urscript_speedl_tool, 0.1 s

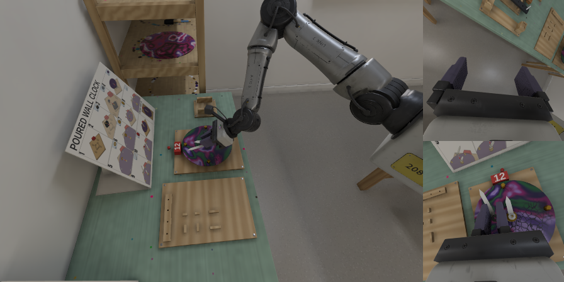R -18 566 448, -78 63 2, 3 1 100, 14. L 404 385 -181, -59 81 2, -31 -25 92, 94. Base. Camera 659, 0 79 62, 100 -1 0

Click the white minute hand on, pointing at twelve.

speedl(in_tool([0.007, 0.095, 0.016, -0.58, 0.00, 0.41]), a=5) # right
rq_move(255) # right
speedl(in_tool([0.000, 0.000, 0.000, 0.00, 0.00, 0.00]), a=5) # left
rq_move(0) # left
set_base([0.000, 0.000, 0.00])
